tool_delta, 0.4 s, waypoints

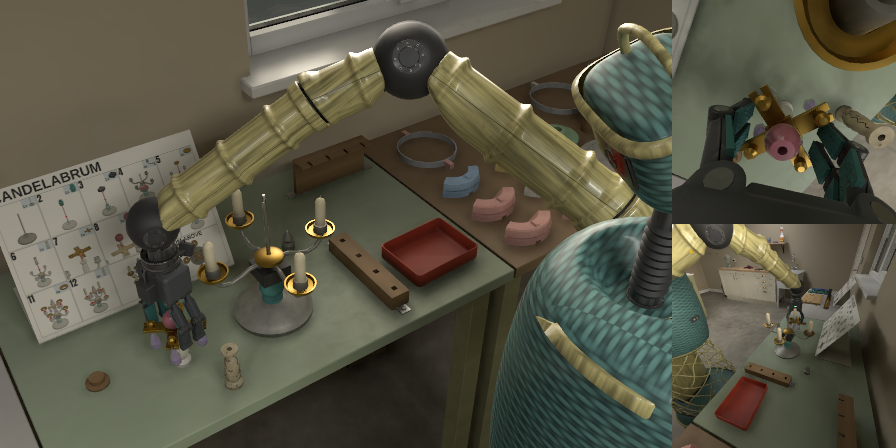R -303 968 971, 1 100 0, 76 0 -65, 80. Camera 1062, -1 61 79, 100 1 0

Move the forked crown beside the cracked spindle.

R506522384500501491496
